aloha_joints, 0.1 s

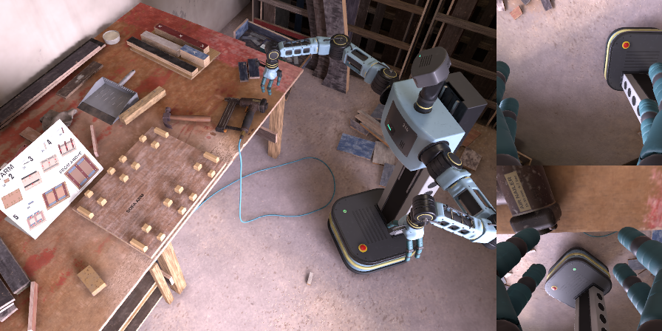R joints 103 73 -108 64 96 -87 129, 472 -567 921, 0 1 -100, -75 -66 -1, 64, tips 19 -40 131, 19 40 131, -19 40 131, -19 -40 131. L joints -63 79 91 123 101 -115 115, 310 421 1043, 0 0 -100, 0 -100 0, 112, tips 19 66 131, 19 -66 131, -19 -66 131, -19 66 131. Torso joints 650. Base. Camera 998 894 2382, -16 -57 -81, -96 28 -1
[-1.106, 1.382, 1.588, 2.147, 1.770, -2.013, 2.002, 1.00, 0.019, 0.066, 0.131, 0.019, -0.066, 0.131, -0.019, -0.066, 0.131, -0.019, 0.066, 0.131, 1.801, 1.276, -1.877, 1.123, 1.676, -1.520, 2.255, 0.58, 0.019, -0.040, 0.131, 0.019, 0.040, 0.131, -0.019, 0.040, 0.131, -0.019, -0.040, 0.131, 0.650, 0.000, 0.000, 0.000]

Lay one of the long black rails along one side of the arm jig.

[-1.106, 1.382, 1.588, 2.147, 1.770, -2.013, 2.002, 1.00, 0.019, 0.066, 0.131, 0.019, -0.066, 0.131, -0.019, -0.066, 0.131, -0.019, 0.066, 0.131, 1.799, 1.277, -1.876, 1.115, 1.671, -1.515, 2.271, 0.58, 0.019, -0.041, 0.131, 0.019, 0.041, 0.131, -0.019, 0.041, 0.131, -0.019, -0.041, 0.131, 0.650, 0.000, 0.000, 0.000]
